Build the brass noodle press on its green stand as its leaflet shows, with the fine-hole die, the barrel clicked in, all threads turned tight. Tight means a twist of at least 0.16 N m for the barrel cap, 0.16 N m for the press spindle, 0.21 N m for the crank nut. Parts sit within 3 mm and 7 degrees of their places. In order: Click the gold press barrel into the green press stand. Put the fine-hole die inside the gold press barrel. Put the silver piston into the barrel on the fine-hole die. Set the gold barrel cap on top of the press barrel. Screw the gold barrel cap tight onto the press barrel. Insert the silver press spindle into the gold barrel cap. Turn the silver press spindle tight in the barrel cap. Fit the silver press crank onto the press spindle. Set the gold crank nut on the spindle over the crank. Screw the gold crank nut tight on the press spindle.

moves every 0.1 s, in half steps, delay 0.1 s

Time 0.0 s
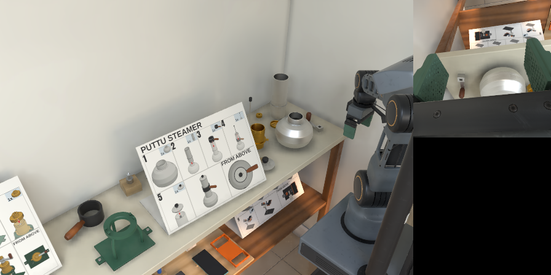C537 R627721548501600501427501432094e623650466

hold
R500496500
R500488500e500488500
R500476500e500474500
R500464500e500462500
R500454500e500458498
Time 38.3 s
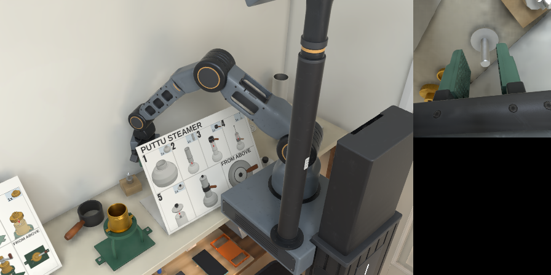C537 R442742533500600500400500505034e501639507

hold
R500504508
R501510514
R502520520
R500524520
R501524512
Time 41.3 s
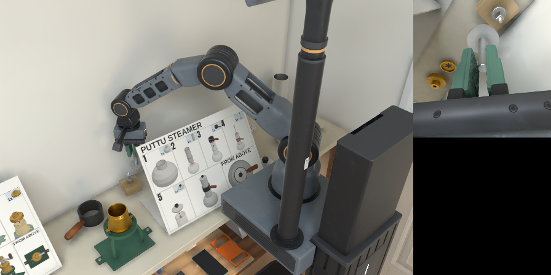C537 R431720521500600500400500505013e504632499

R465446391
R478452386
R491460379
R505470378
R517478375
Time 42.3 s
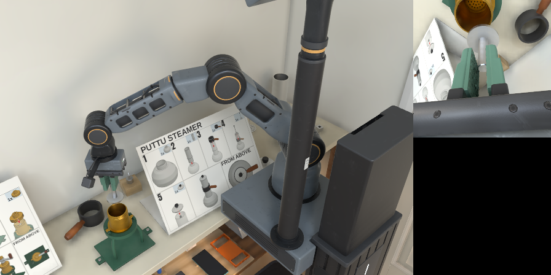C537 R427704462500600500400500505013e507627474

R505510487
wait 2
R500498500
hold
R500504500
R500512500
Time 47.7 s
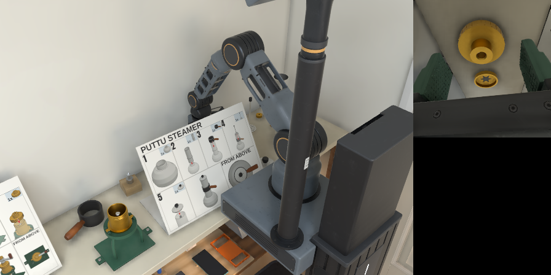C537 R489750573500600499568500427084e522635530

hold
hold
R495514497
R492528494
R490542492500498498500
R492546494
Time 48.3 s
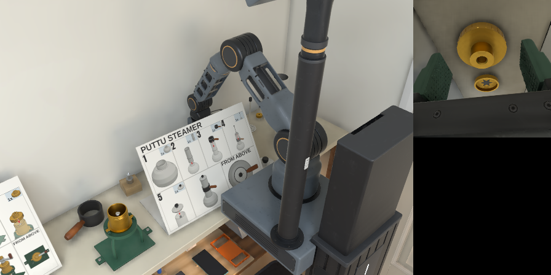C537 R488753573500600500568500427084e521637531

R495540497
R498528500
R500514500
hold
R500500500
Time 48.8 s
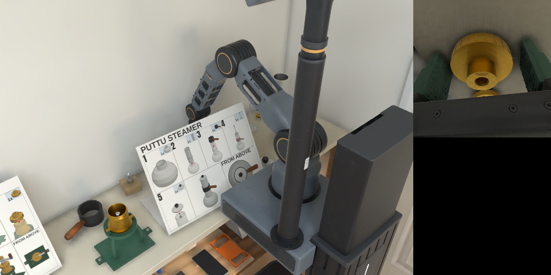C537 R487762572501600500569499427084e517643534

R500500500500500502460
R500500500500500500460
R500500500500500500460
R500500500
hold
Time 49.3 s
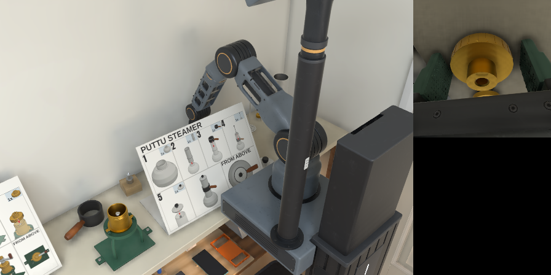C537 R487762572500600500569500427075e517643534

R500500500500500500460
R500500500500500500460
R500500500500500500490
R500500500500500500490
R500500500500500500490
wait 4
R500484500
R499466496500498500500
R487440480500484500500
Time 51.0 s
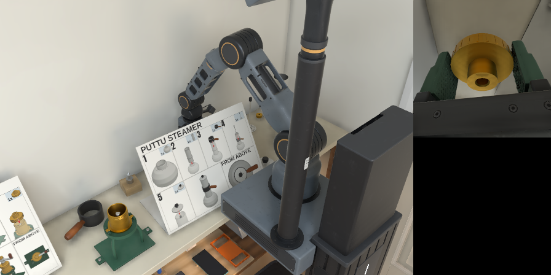C537 R480741561500600501587500450066e521628521

R457392428498444500500
R457392430498444500500
R458392432498444500500
R456394430500444500500
R455396426500444500500
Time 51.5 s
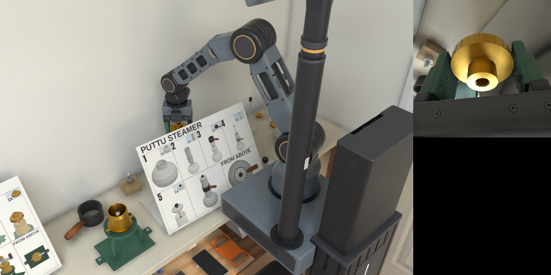C537 R469713543500600500600500499066e528616504

R453398420498442500500
R450408413498440498500
R447422403498438498500
R445446391500436500500
R445468385498436502500
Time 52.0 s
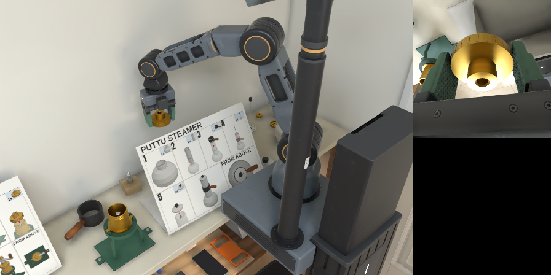C537 R457688522501600500587499549066e531612493

R444494379498438500500
R446516379498444500500
R451540382500450500500
R456554385498454500500
R456562389498456500500
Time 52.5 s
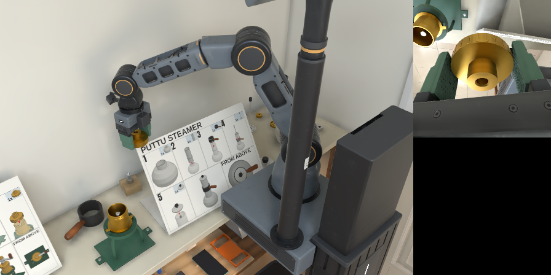C537 R441690489501600501547499588066e520617483

R457566391498460500500
R461572400498464502500
R466576411498468502500
R475578434500474500500
R484576454500482500500
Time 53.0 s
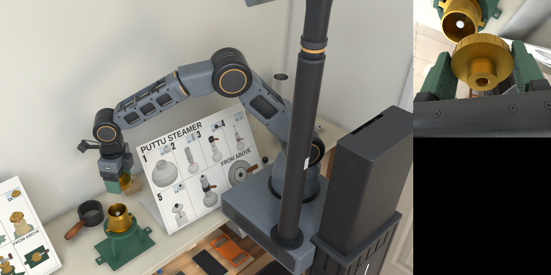C537 R431706466500600500518500598066e509625475

R491562477
R496542491498496502500
R500522500
R500506500
hold
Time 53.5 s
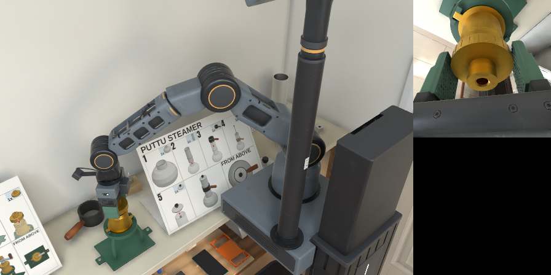C537 R429720459500600500509500600066e503632472

hold
hold
R500502500
R500508498
R500510498
R500510498
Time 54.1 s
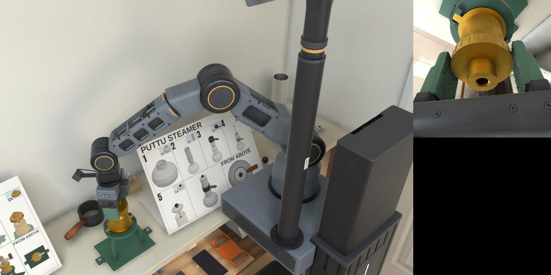C537 R428721459500600500509500600066e503632472

R502508500
R502508502
R500506502
R500502500
hold
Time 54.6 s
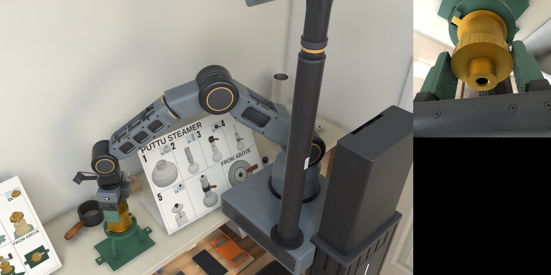C537 R429723459500600500509500600066e502633471

hold
R500502500500550500500
R500502500500598498500
R500502500500620498500
R500502500502624500500
R500502500502624500500
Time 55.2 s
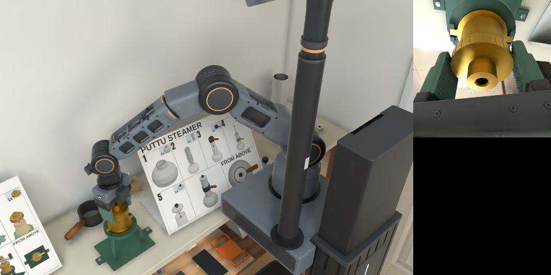C537 R429723459500600500569500573065e502633472

R500502500502622498500
R500502500502624498500
R500502500502624498500
R500502500502624498500
R500502500500622498500
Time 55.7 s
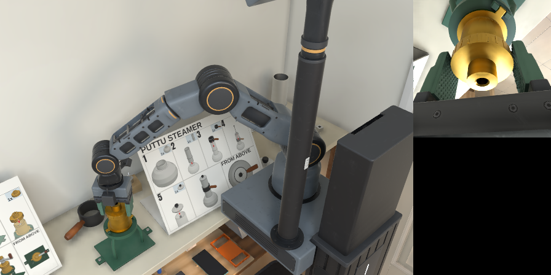C537 R429723459499600500598501481065e502633471

R500502500500622498500
R500502502500624498500
R500502502500624498500
R500502502500624498500
R500502502500622498500
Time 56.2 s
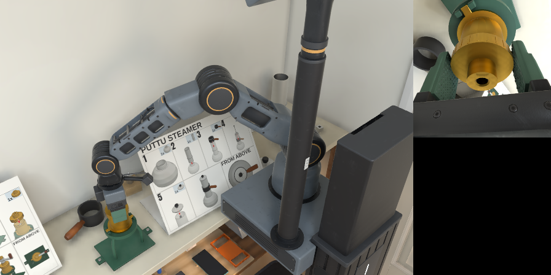C537 R429724459500600500516500401065e502633471

R500502502500622498500
R500502502500624500500
R500502502500624500500
R500502502502622500500
R500502502502622500500
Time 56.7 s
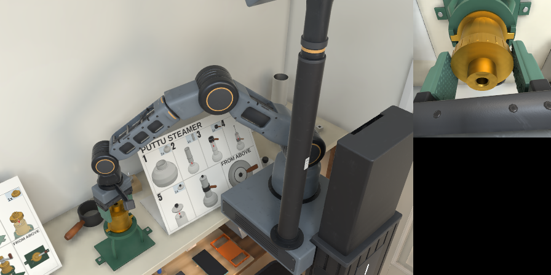C537 R429724459500600500426500433065e502633472

R500502502502624498500
R500502502502624498500
R500502502502622498500
R500502502502622498500
R500502502500622498500
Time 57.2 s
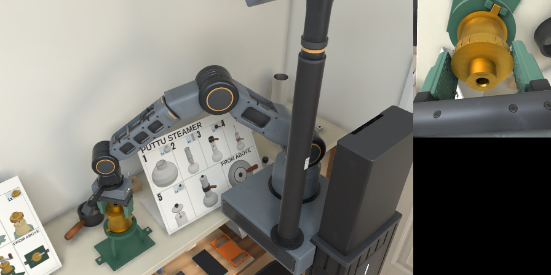C537 R429724459499600500411500546065e502633471

R500502502500616498500
R500502500500574498500
R500502500500528498500
hold
hold
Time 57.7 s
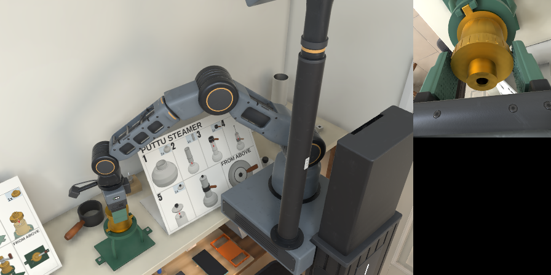C537 R429724459500600500458500591065e502633471

R500498500500500500500
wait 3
R500500500500500500512
hold
hold
R500502502
hold
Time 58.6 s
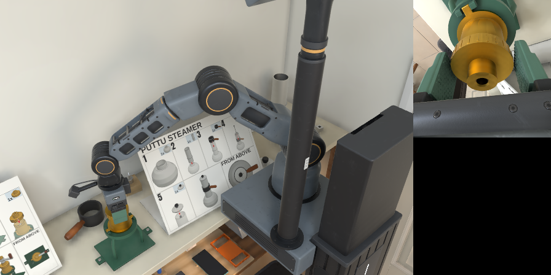C537 R429724459500600500459500591075e502633471

hold
R500498500498496500500
R500498500498460500500
R500498500500414500500
R500498500500384500500
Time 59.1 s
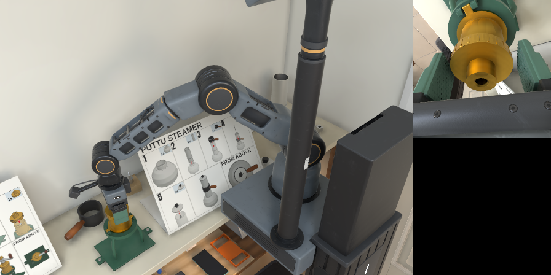C537 R429724459500600500442500582077e502633472

R500498500498378500500
R500498500498376500500
R500500500500376500500
R500500500500378500500
R502500500498376500500
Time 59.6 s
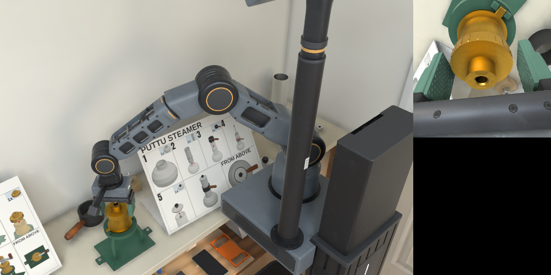C537 R429724459500600500400500497077e502633471

R502500500498376500500
R500500500498376500500
R500500500500378500500
R500500502500378502500
R500500500498378502500
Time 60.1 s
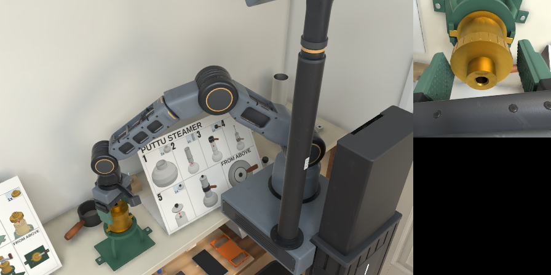C537 R429724459501600500459500409077e501633471

R500500500498376500500
R500500500500376500500
R500500500500378500500
R500498500498378500500
R500500502498378500500
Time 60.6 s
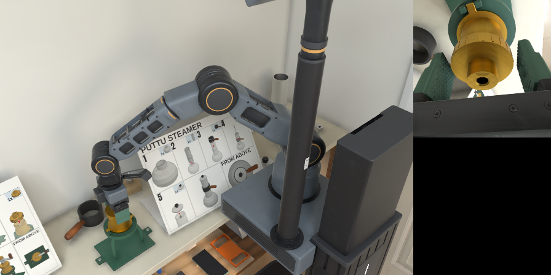C537 R429724459500600500563500422077e502633471

R500500502500378502500
R500500500500376502500
R500498498498376500500
R500500500498376500500
R500500502500378500500
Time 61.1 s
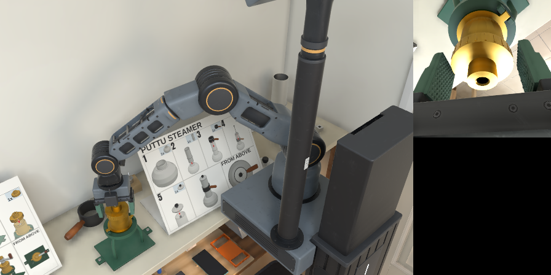C537 R429724459500600500598500522077e502633472

R500500500500378500500
R500500500498378500500
R502500500498380500460
R502500502498416502460
R500500500500464502460
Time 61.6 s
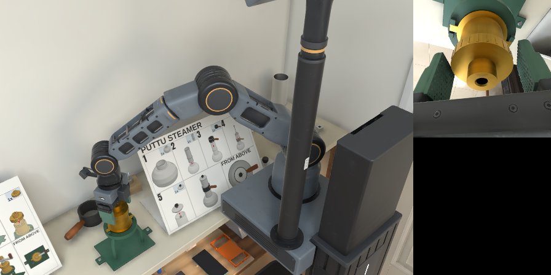C537 R429724459501600500525500597077e501633472

R500500500500494500500
hold
R500500500500500500460
R500500500500504500490
R500500500500540500490
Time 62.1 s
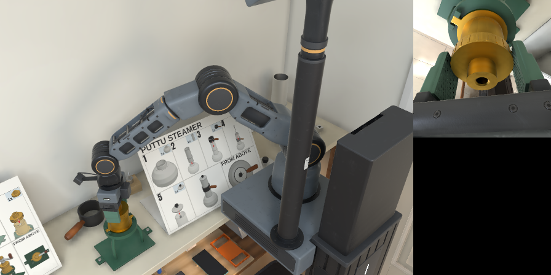C537 R429724459500600500509500600066e502633471

R500500500500586500490
R500500500502614500500
R500500500502622500500
R500500502502624498500
R500500502502624498500
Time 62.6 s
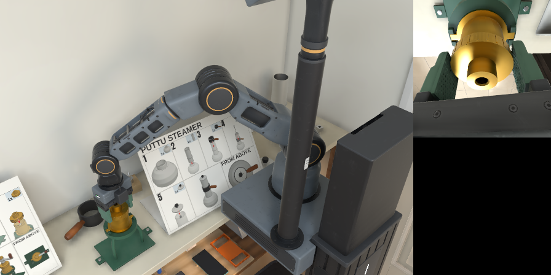C537 R429724459500600499581501559066e502633472

R500500502502622498500
R500500502502622498500
R500500502501622496500
R500500502501622496500
R500500502501624496500
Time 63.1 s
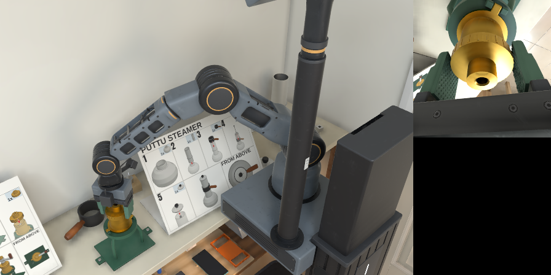C537 R429724459499600500593501465066e502633471

R500500500499624496500
R500500500500624498500
R500500500498622498500
R500500500498624498500
R500500500500624498500
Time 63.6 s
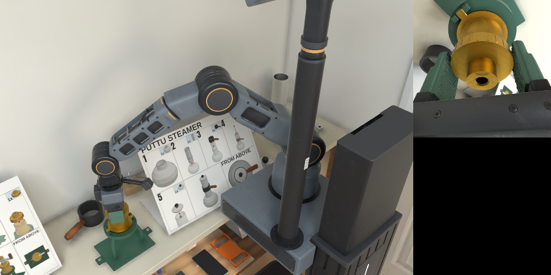C537 R429724459500600501499501400066e501633471

R500500500500624498500
R500500500500622500500
R500500500500622500500
R500500500502622500500
R500500500502624500500
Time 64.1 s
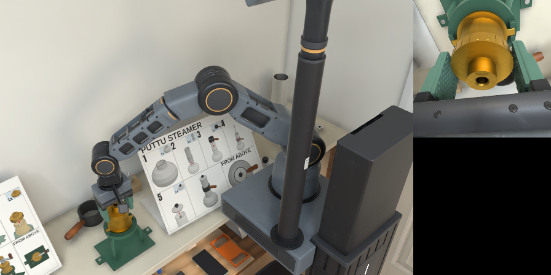C537 R429724459500600500415500447066e501634472

R500500500502624500500
R500500500502622498500
R500500500502622498500
R500500500500624498500
R500500500500620498500
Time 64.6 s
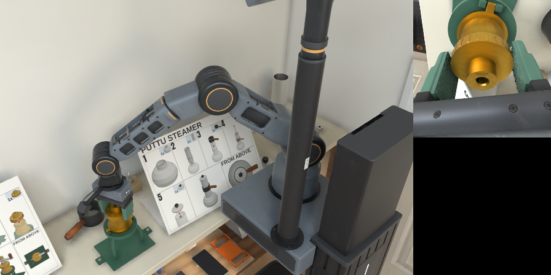C537 R429724459500600500414500552066e501633471

R500500500500584498500
R500500500500536498500
hold
hold
R500500500500500500512
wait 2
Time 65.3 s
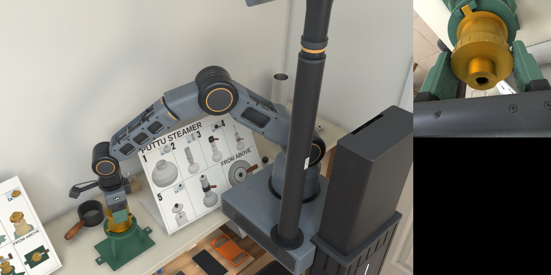C537 R429724459500600500458500591065e501634471

hold
hold
hold
R500498500500496500500
R500498500498462500500
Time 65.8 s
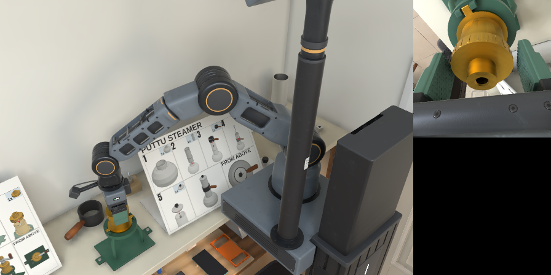C537 R429725459500600500458500591078e501634471

R500500500498418500500
R500500502500392500500
R500500500500386500500
R500500500498384500500
R500500500498384500500
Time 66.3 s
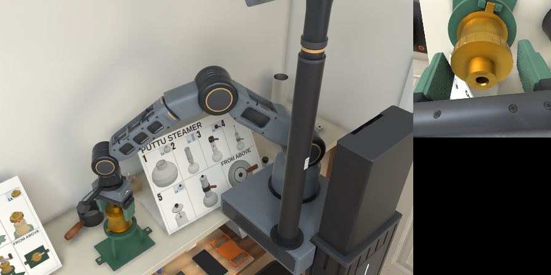C537 R429724459500600500406500534078e501634471

R500500502500384500500
R500500500500384500500
R500500500498384500500
R500500500498386500485
R500500502500420500500
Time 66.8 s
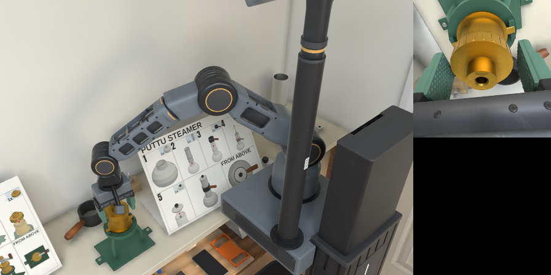C537 R429724459500600500424500436078e501634471

R502500500500466500500
hold
hold
R500498502500500500500
R500498502500502500500
R500500502500532500496
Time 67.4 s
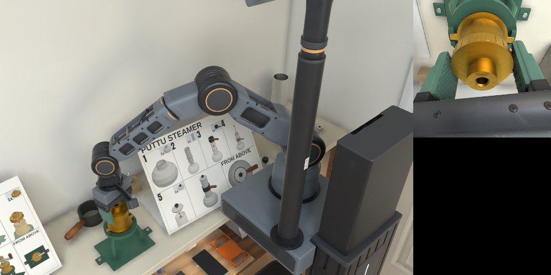C537 R429725459501600500442500418066e501634471

R500500500500570500500
R500500500502594500500
R500500500502598500500
R500500502502580500500
R500500502500558500500
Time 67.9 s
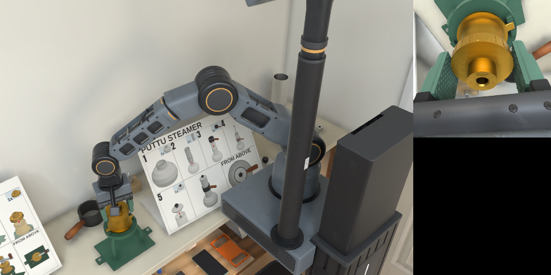C537 R429725459500600500406500465066e501634471

R500500502500540498500
R500500502500530498500
R500500502502524500500
R500500502502522500500
R500500500500520498500
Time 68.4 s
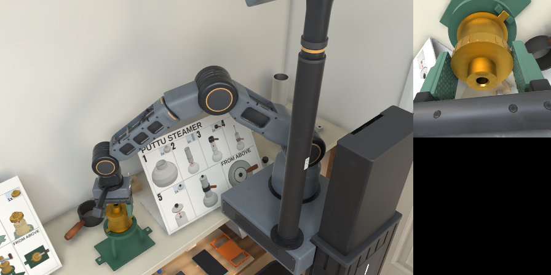C537 R429725459500600500400500500066e501634471

R500500500500522498500
R500500500500522500500
R500500500500522500500
R500500500500522500500
R500498502500522498500
